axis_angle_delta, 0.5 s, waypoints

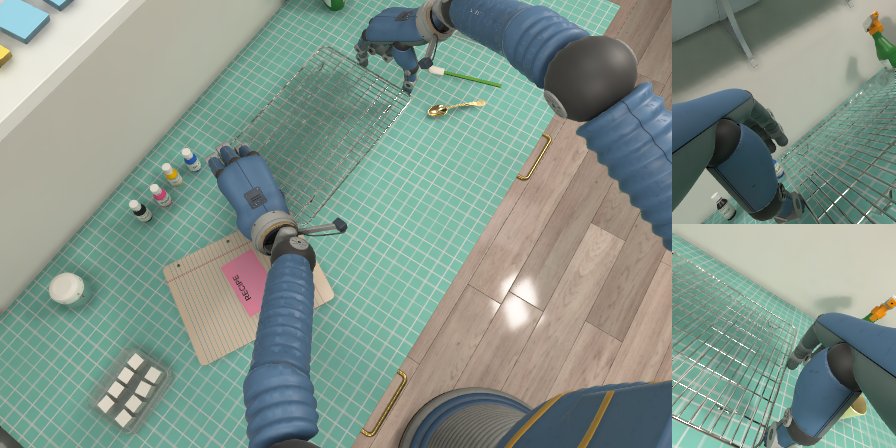R 867 -613 1026, 2 3 -100, 100 -4 2, 73, tips 22 8 198, 23 143 200, 10 70 117, -18 65 104. L 944 -172 1055, 50 -18 -85, -78 33 -53, 90, tips 26 -17 198, 37 -133 200, 7 -133 200, -22 -134 194. Camera 454 110 2073, 25 -28 -93, -81 -58 -4

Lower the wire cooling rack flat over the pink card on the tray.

right position: -5.4 13.3 1.3; rotation: 0.09 0.10 -0.99 6.5; gripper: 7.3; thumb: 0.5 -0.1 0.0; index: 0.3 0.0 0.0; middle: 0.0 0.0 0.1; ring: 0.0 0.0 0.0
left position: -0.2 10.5 1.0; rotation: -0.14 0.13 -0.98 7.1; gripper: 7.5; thumb: 1.5 -1.0 0.0; index: 0.0 0.0 0.0; middle: 0.0 0.0 0.0; ring: 0.0 0.0 0.0
